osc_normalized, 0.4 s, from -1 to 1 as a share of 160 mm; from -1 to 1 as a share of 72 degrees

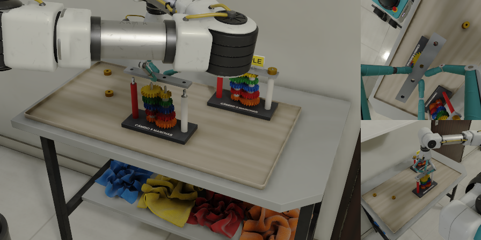R 504 -219 149, -1 0 -100, 99 11 -1, 28, tips 0 -29 167, 13 9 166, -13 9 167. Base. Camera -379 -822 739, 71 43 -55, 52 -85 0

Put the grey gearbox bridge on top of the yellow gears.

[0.002, -0.002, -0.017, 0.000, 0.000, 0.000, 0.85, 0.000, 0.000, 0.000, 0.002, -0.003, 0.006, 0.000, 0.000, 0.000, 0.000, 0.000, 0.000]
